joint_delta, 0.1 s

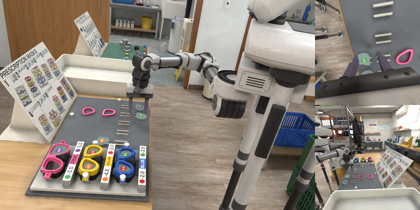R joints 70 94 -80 129 -80 95 -57, 607 -34 63, 0 1 -100, 89 45 0, 54. Torso joints 594. Base. Camera 252 901 619, 25 -85 -46, -94 -33 11

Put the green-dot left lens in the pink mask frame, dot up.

R547480484513476503463500 T501 B500500500
